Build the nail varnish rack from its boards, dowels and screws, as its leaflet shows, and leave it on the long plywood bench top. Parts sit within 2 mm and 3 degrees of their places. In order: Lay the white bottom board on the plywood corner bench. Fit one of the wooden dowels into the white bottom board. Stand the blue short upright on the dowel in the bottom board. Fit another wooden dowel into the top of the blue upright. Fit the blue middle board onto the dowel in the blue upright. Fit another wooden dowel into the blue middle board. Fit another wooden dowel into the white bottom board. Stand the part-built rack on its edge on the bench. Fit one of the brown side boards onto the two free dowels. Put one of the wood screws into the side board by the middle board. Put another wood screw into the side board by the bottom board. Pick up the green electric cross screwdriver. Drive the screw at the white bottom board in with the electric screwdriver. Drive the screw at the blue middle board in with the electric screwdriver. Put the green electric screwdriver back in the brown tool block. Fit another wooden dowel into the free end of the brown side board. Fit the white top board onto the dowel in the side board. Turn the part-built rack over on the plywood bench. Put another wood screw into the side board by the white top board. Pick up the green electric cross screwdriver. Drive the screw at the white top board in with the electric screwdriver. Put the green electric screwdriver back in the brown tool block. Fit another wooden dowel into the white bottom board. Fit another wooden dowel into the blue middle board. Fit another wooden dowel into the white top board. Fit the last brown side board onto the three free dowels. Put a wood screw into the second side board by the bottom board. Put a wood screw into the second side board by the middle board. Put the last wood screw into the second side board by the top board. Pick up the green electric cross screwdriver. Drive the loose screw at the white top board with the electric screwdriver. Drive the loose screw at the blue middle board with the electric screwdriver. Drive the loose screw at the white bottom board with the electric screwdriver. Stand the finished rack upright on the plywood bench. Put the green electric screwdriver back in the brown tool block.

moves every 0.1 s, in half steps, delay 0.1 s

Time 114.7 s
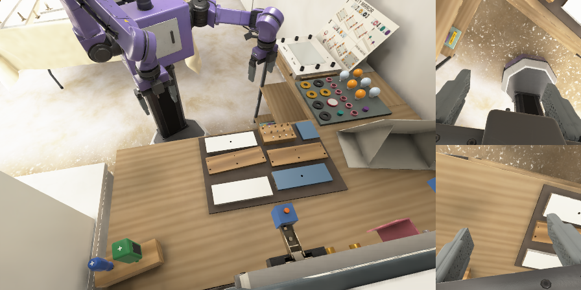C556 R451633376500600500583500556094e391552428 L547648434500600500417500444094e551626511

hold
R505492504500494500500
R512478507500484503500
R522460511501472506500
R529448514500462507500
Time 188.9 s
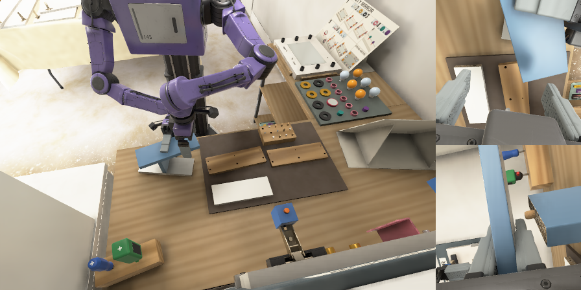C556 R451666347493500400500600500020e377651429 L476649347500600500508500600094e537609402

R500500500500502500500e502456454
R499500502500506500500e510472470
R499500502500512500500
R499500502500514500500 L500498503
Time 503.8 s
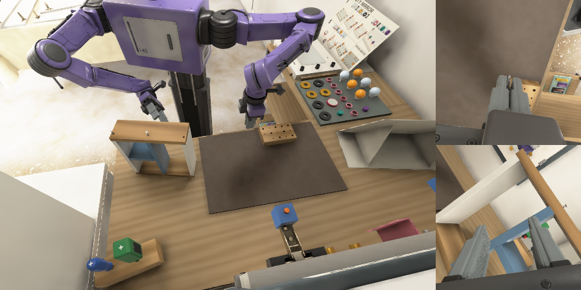C556 R445657379550501413465409479050e372595391 L526648365498600503485497599007e579595432

L372418454499500502500
L374414455497500500500
L374412455
L372412457e419486355
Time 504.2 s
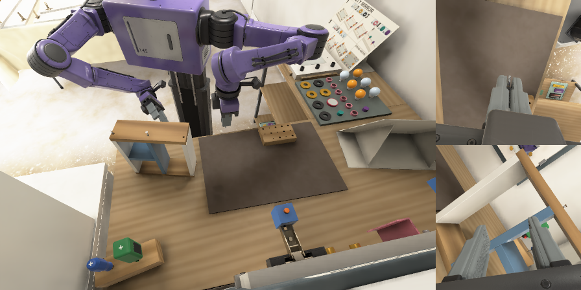C556 R445657379550501413465409479050e372595391 L504634357498600502484498599007e575595406

L371416456498500499500e405478364
L372430457497500498500
L380448457
L405484467497500498500
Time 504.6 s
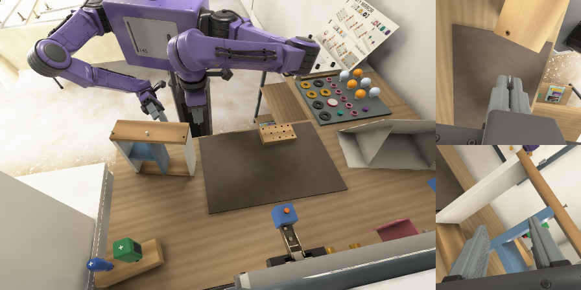C556 R445657379550501413465409479050e372596391 L483621349499600501484499599007e560592382

L437518478
L468546489
L491554496
L500540497
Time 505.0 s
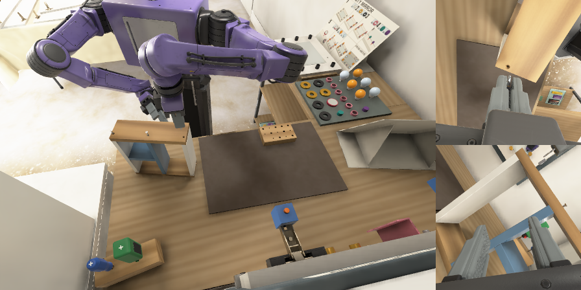C556 R445657379550501413465409479050e372595391 L472623345500600500484500599007e548590372

L501522498
hold
hold
hold
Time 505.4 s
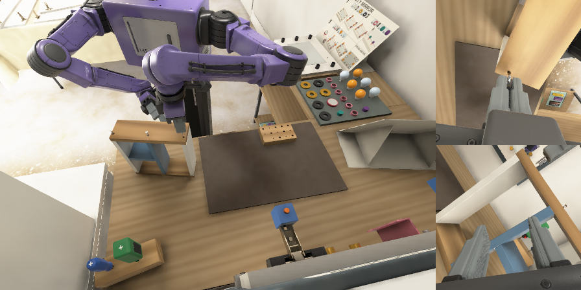C556 R445657379550501413465409479050e372595391 L472627345500600500484500599007e549593373

hold
L504510501501502498500
L506520502
L504528501
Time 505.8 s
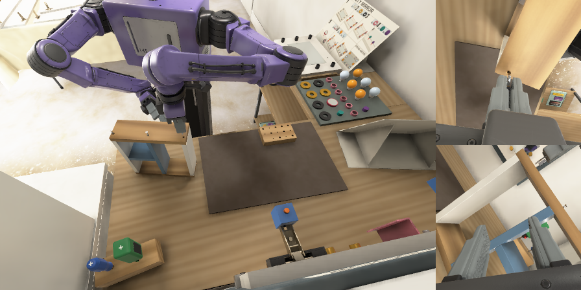C556 R445657379550501413465409479050e372595391 L473628345500600500485500599007e549593373

L502528501
L500528500
L499528502
L500530500
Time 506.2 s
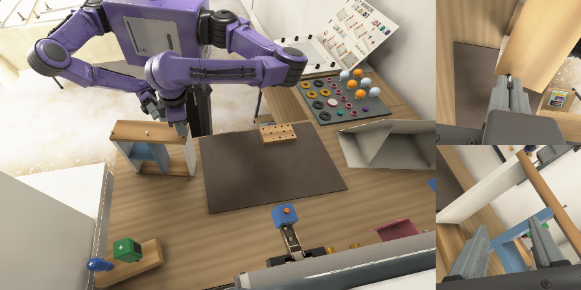C556 R445656379550501413465409479050e372595391 L473631345500600499485501599007e550594373

hold
L502524497
hold
hold
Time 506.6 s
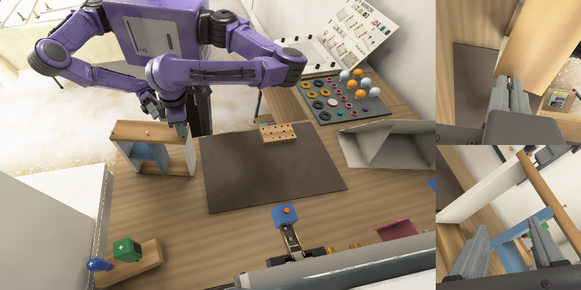C556 R445657379550501413465409479050e372595391 L473632345500600499485501599007e550595373

hold
L502506501
L503492500
L504484498
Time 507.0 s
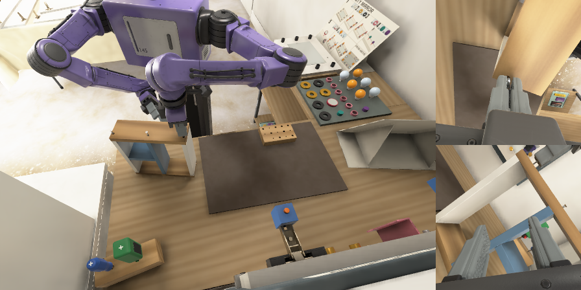C556 R445657379550501413465409479050e372595391 L473632346500600500485500599007e550595373

L506478499
L503480502
hold
L500496500
